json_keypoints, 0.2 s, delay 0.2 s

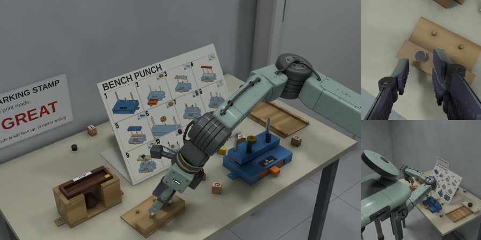R 695 386 899, 45 15 -88, 33 -95 0, 30. Base. Camera 171 993 1657, 50 -66 -55, -80 -60 -1
{"arm": {"points": [641.0, 367.4, 1004.4, 686.5, 409.5, 898.6, 702.9, 362.0, 898.7]}, "base": [0.0, 0.0, 0.000]}

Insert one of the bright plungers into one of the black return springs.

{"arm": {"points": [652.3, 370.9, 968.7, 697.7, 413.0, 862.9, 714.1, 365.6, 863.0]}, "base": [0.1, 0.2, 0.000]}
